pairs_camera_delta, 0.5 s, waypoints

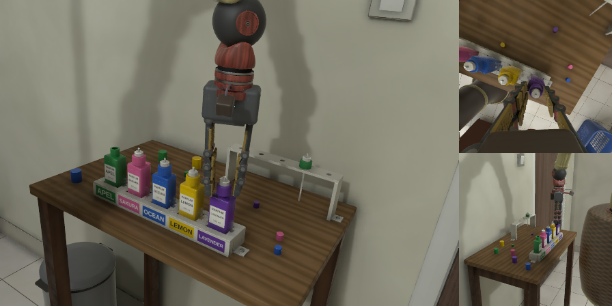R -10 53 673, -9 92 38, 99 12 -6, 36. Base. Camera 433, 9 -92 -38

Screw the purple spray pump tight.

position x=+0 y=+0 z=+0 rotation rx=-1.8 ry=+19.5 rz=+8.2 grip=-21
